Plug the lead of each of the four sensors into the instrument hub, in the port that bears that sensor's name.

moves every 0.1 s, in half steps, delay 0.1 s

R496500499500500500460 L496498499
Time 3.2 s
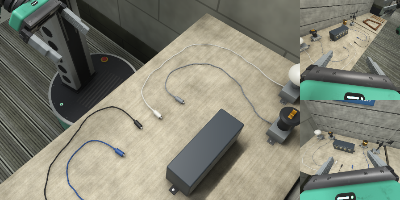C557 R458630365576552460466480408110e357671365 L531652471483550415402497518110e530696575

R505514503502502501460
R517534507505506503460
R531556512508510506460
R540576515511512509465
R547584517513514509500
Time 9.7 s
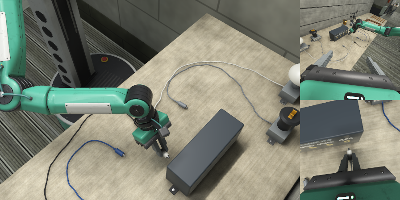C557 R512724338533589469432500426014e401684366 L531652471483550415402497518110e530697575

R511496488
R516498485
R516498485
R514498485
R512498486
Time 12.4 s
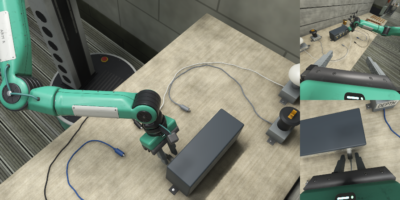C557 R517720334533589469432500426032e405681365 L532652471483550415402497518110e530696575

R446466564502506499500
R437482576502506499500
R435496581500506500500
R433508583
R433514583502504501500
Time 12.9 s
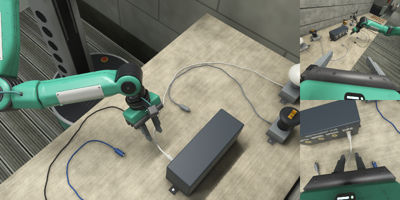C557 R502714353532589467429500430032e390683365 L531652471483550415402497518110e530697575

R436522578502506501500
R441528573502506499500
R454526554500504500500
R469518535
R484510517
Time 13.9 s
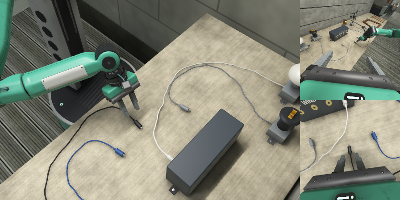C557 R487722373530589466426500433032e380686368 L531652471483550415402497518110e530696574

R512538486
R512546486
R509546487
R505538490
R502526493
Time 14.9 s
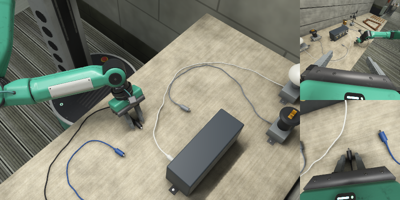C557 R490735369530589467426500433024e381690371 L531652471483550415402497518110e530696574

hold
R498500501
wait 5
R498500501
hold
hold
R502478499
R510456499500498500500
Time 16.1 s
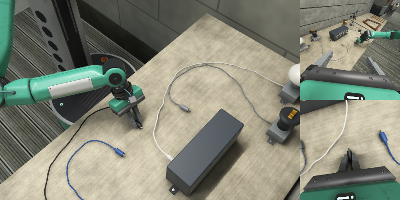C557 R490734369530589467426500433014e382689370 L531652471483550415402497518110e530697574

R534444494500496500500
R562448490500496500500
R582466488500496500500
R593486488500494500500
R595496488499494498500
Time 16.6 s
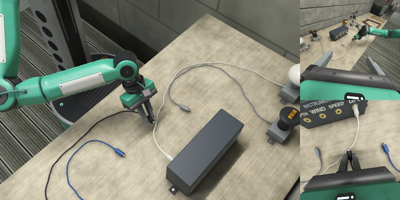C557 R506723367531590468429500430014e400689370 L532652471483550415402497518110e530696574

R591498485499494498500
R582500479
R570502476499496498500
R554504477499496498500
R534504481
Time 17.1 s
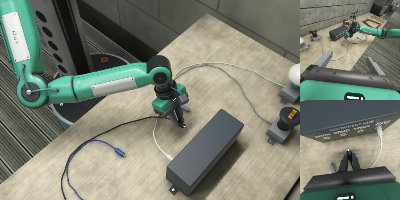C557 R529723362533590470432500426014e419688373 L532652471483550415402497518110e530696574

R516502491
hold
hold
hold
R499498496504500505500
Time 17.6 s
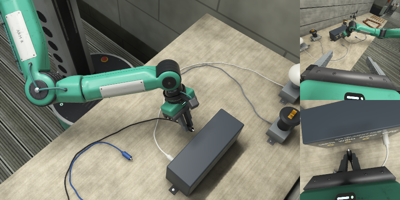C557 R533723361533589470433500426014e421688374 L531652471483550415402497518110e530696574

R501500496509500510500
R503500495515500514500
R502500493517500520500
R502496493517500520500
R501498496516500518500
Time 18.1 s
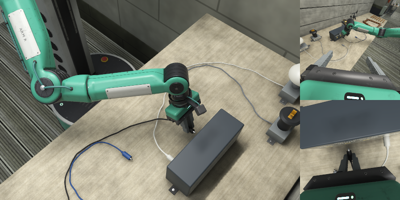C557 R534724359521596481433500426014e430683375 L532652471483550415402497518110e530696574

R499498496513500515500
R499496498509500510500
hold
hold
hold
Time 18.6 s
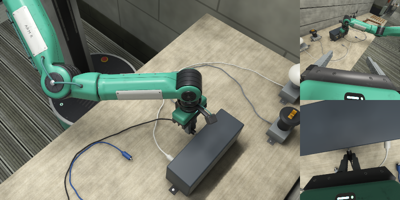C557 R535723359512599489433500426014e435681375 L532652471483550415402497518110e530696574

R499500496
R501500496
R506500492
R509500489
R510498486
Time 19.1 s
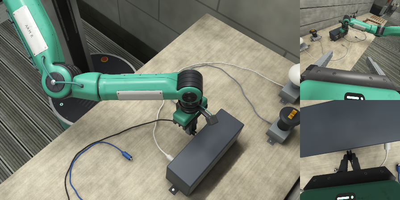C557 R536723357512599489433500426014e437680376 L531652471483550415402497518110e530696574

R510498486
R512498484
R514498483
R510498484
hold
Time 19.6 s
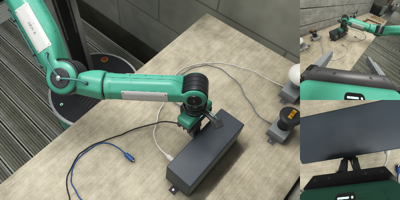C557 R538723356510599490433500426014e440678377 L531652471483550415402497518110e530696574

hold
R500498494
R495498497
R494498500
R494498500
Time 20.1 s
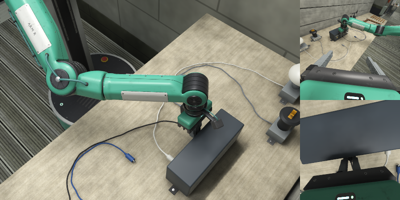C557 R539723356512599489433500426014e439678376 L532653471483550415402497518110e530696574

hold
hold
R494498500500500500518
hold
hold
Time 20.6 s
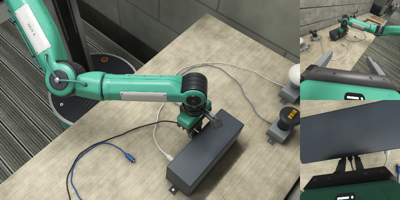C557 R538723355512599489433500426032e438678376 L531652471483550415402497518110e530696574

hold
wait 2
R492478507497498497500
R486456517493496492500
R479454542491494486500e466518492
R473468569489492485500e460530498
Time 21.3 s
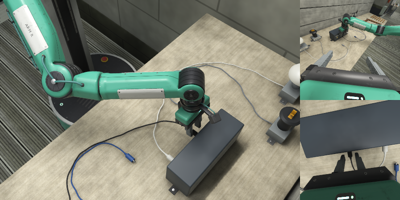C557 R536716360518597485435501424032e433680374 L531652471483550415402497518110e530697574

R472490586489490485500e457536505
R474506592488490483500
R475520589488490483500
R476528580489490485500
R480526558493494490500
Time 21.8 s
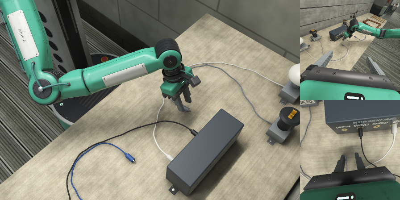C557 R530718382533591477442501419032e421690376 L531652471483550415402497518110e530696574

R486518536496496493500
R491510519
hold
R498500501500500500500
hold
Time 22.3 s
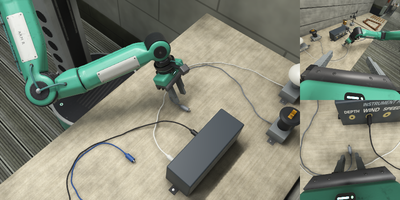C557 R528721389538589475444500417032e418693377 L532652471483550415402497518110e530696574

R499502498
R504516493500498500500
R512534490
R514544490500498500500
R512542490
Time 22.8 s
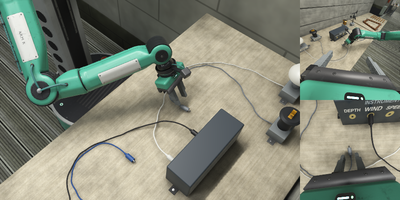C557 R530727387538589475445500417032e419694378 L531652471483550415402497518110e530696574

R508534491
R503526495
R499512498
R498502501
hold
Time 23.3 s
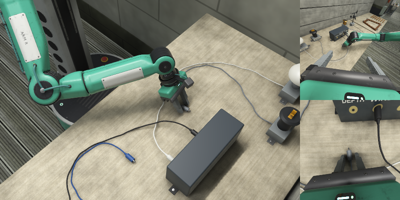C557 R532734386538589475445500417032e419695380 L531652471483550415402497518110e530696574

R498498499500500500468
R498498499
hold
hold
hold
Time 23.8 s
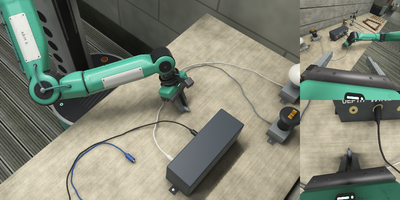C557 R532734386538589475445500417014e419695380 L532652471483550415402497518110e530696574

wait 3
R498476499500502500500
R496450493500504500500
R491432478500506500500
R481428460500508500500
R472446435500508500500
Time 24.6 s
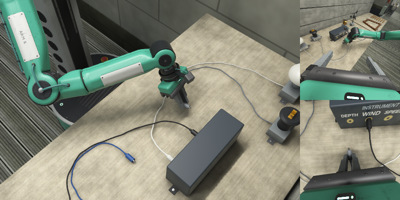C557 R529719379537589473441500419014e419691376 L532652471483550415402497518110e530696574

R464474417500508500500
R461488407500510500500
R464498409500508500500
R479512417500508500500
R490524428500508500500
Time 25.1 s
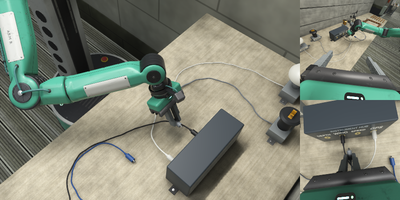C557 R522719356534589471435500424014e410685369 L531652471483550415402497518110e530696574

R500526446
R504522465499502498500
R502512485499502498500
hold
hold
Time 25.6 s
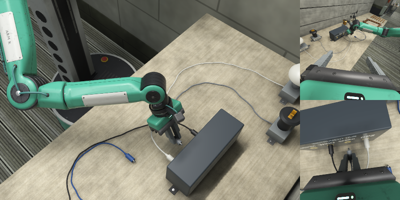C557 R523723349534589470433500426014e410685369 L532652471483550415402497518110e530696575

hold
hold
R506498492
R512498486
R516500485
R514498483
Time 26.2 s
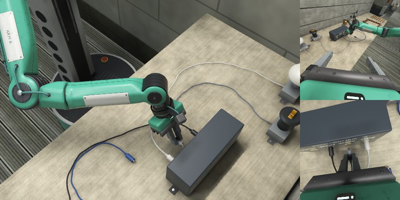C557 R525724347534589470433500426014e413685369 L532652471483550415402497518110e530696575

R512498486
R512498486
R514498483
R516500483
R516500483
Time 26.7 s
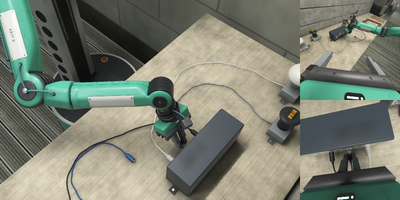C557 R528723345533590471433500426014e417684370 L531652471483550415402497518110e530696574

hold
hold
R502498493
R496498499
hold
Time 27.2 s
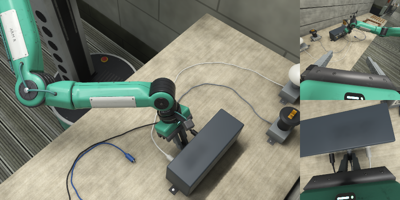C557 R528724344534589470433500426014e416684370 L532653471483550415402497518110e530696574

hold
hold
hold
R498498501500500500518
hold
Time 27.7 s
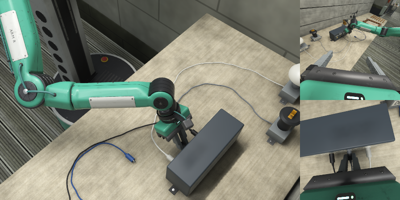C557 R528723344534589470433500426024e416684370 L532652471483550415402497518110e530696575

hold
hold
hold
hold
R489478505
R476456510
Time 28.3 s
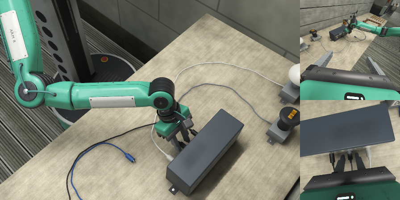C557 R528722345533589470433500426032e415684369 L532652471483550415402497518110e530696575

R449454505
R423466501500498500500
R405482491e416496484
R397498485
R397510485
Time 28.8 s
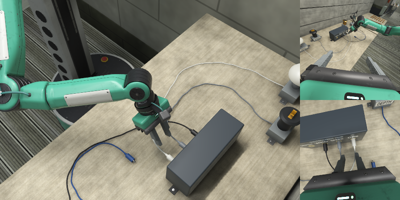C557 R507714344534589470434500425032e395681364 L531652471483550415402497518110e530696575

R400516487
R403522490500498500500
R410526492
R431522494
R455516497
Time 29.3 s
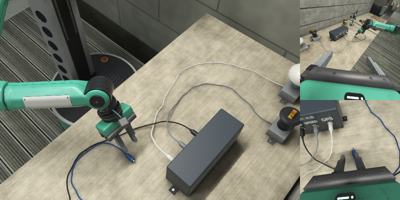C557 R482721342534589470434500425032e370674363 L531652471483550415402497518110e530696575

R479510498
hold
R498500499
hold
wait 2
R506518492502498499500
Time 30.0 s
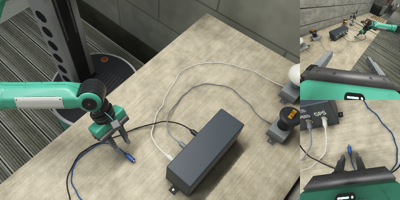C557 R481722341534589470434500425032e368673363 L531652471483550415402497518110e530696575

R514538485
R514546485
R511544488
R506536494
R503526497
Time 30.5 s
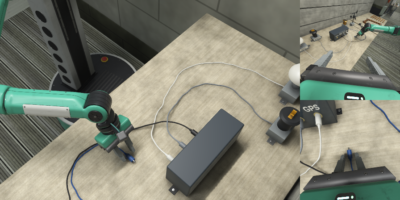C557 R485733338535589471435501424032e372678365 L532652471483550415402497518110e530696575

R501514496
R498504499
hold
R498498501500500500468
hold
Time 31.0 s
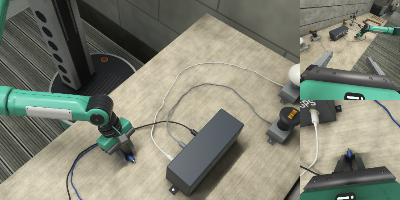C557 R485734338534589471435500424015e372679365 L531652471483550415402497518110e530696575

R498500499
hold
hold
hold
R501474502
R506446505
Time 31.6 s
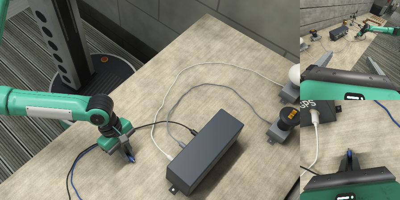C557 R485733338534589471435500424014e373679365 L532652471483550415402497518110e530696575

R524428518
R545430532
R567452547500502500500
R581478559
R586490564
